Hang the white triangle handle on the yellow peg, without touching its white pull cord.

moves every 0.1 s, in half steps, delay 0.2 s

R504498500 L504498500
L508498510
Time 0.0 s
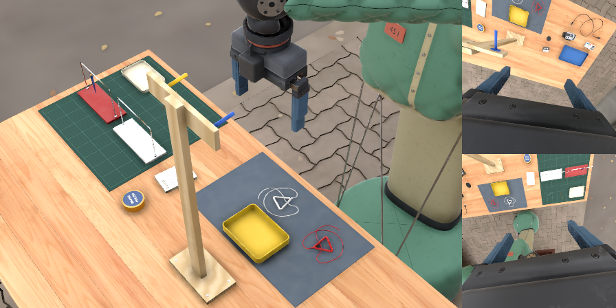C547 R465666595500600500431500572110e505641712 L504677441500600500569500428110e628645460

L512502526
L520506550500494500500
L526514574500486500500e520486510
L533522590500476500500e524478516
L531526596500464502500e522476520
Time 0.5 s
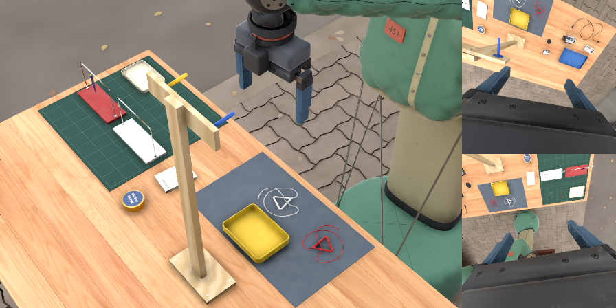C547 R465666595500600500431500572110e505641712 L507680451500600500573500431110e633643462

L529532600502456502500e518474526
L527538594502452500500e510490512
L525544594502448500500e504498502
L521548588500446500500e498504494
R504496498 L521554588500444500500e490502498
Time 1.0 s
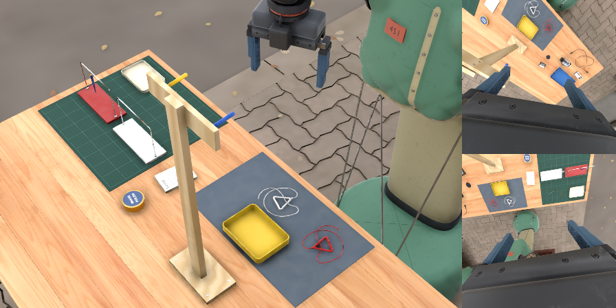C547 R465666595500600500431500572110e505641711 L514690478500600500594500467110e641637467

L519562586502442500500e486490514
L515566580502442500500e480494510
L511572580502442500500e470500504
L506578570500442502500e466498508
L504582562500442502500e460506500
